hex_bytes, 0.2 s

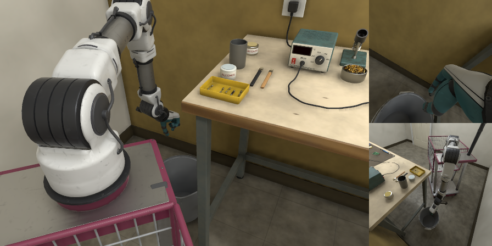R -98 801 1025, 1 100 2, 55 -2 84, 15, tips 15 26 124, 15 68 126, 6 44 74, -10 40 66. Camera 1320, -2 60 80, 100 4 0

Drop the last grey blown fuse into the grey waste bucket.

7FD81A591800800800D7A800800800800800800800800800800800800
